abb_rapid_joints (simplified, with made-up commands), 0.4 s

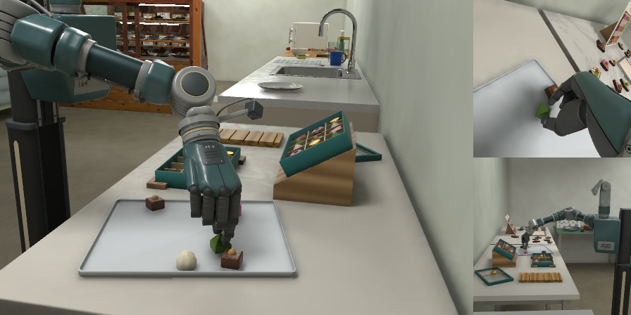R joints 104 45 -122 75 -113 62 -96, 686 -342 35, 0 0 -100, 74 -67 0, 11, tips 15 28 125, 15 64 125, 7 44 74, -10 40 66, -21 39 59. Torso joints 636. Base. Camera 992 -927 352, -42 86 -29, 90 44 3
MoveAbsJ [104.0,44.6,-121.9,75.1,-113.5,61.9,-96.4], v10, fine, tool0;
g_MoveTo 10.6;
Set_thumb [15.3,28.3,124.8];
Set_index [15.4,64.0,125.4];
Set_middle [6.6,43.8,73.7];
Set_ring [-9.5,40.0,65.9];
Set_little [-21.3,38.9,59.1];
Set_torso [635.7];
Set_base [0.0,0.0,0.0];

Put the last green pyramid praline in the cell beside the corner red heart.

MoveAbsJ [103.7,44.5,-122.0,75.0,-113.6,61.9,-95.7], v10, fine, tool0;
g_MoveTo 0.6;
Set_thumb [14.7,34.5,124.5];
Set_index [15.9,57.5,125.6];
Set_middle [6.5,43.9,73.3];
Set_ring [-9.6,40.0,65.5];
Set_little [-20.8,38.9,58.7];
